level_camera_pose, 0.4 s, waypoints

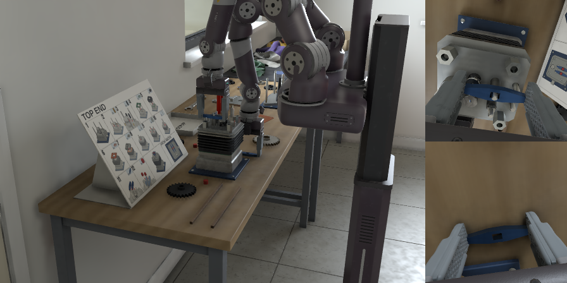R 129 681 1652, 0 100 0, 94 0 -34, 71. L 3 505 1530, 1 100 -1, -94 1 34, 71. Base. Camera 694, 0 36 93, 100 0 0
R532670663500600500594500466071 L501626633501600499406501534071 B500500500

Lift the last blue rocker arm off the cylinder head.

R532671663500600500594500466061 L494620628501600500406501534061
